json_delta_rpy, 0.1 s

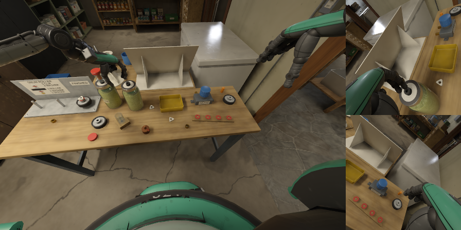R 376 -313 380, 0 0 -100, 100 0 0, 96, tips 15 -12 123, 21 106 124, 4 106 125, -13 107 122, -28 104 102. L 571 190 234, 1 0 -100, -77 64 0, 51, tips 15 -13 124, 24 -79 125, 6 -79 125, -10 -40 66, -22 -39 60. Base. Camera 118 -8 557, 59 -7 -81, -10 -99 1

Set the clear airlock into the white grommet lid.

{"left": {"position": {"x": -16.5, "y": 7.9, "z": -10.1}, "rotation": {"roll": 0.1, "pitch": 0.0, "yaw": 3.5}, "grip": 0.41}}
